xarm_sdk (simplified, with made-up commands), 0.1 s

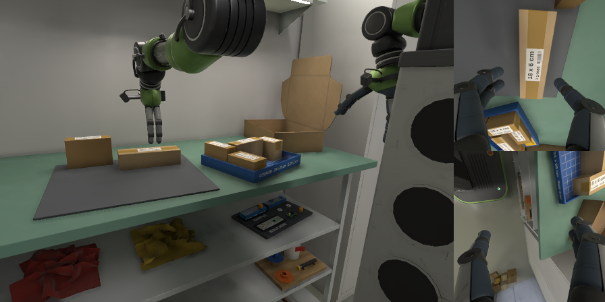R 175 -224 179, 34 0 -94, 94 0 34, 126, tips 0 -75 146, 12 74 147, -12 74 147. L 563 222 104, -1 -1 -100, 99 -15 -1, 82, tips 0 50 145, 12 -49 146, -12 -49 146. Base. Camera -221 439 277, 82 -51 -27, -52 -85 4
right.set_servo_cartesian([174.6, -223.6, 179.1, 159.9, 0.0, 90.0])
right.set_gripper_position(850)
right.move_thumb(0.0, -74.9, 145.6)
right.move_index(11.5, 73.7, 146.7)
right.move_middle(-11.5, 73.7, 146.7)
left.set_servo_cartesian([563.5, 222.4, 104.1, -179.6, 0.7, 81.2])
left.set_gripper_position(554)
left.move_thumb(0.0, 50.2, 145.4)
left.move_index(11.5, -49.2, 146.5)
left.move_middle(-11.5, -49.0, 146.4)
base.move(0.0, 0.0, 0.0)

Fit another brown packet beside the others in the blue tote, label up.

right.set_servo_cartesian([174.4, -223.8, 179.1, 159.9, 0.0, 90.0])
right.move_index(11.5, 73.6, 146.8)
right.move_middle(-11.5, 73.6, 146.8)
left.set_servo_cartesian([571.8, 231.6, 95.3, -180.1, 0.3, 83.7])
left.set_gripper_position(558)
left.move_thumb(0.0, 51.1, 145.4)
left.move_index(11.5, -49.6, 146.5)
left.move_middle(-11.5, -49.4, 146.4)
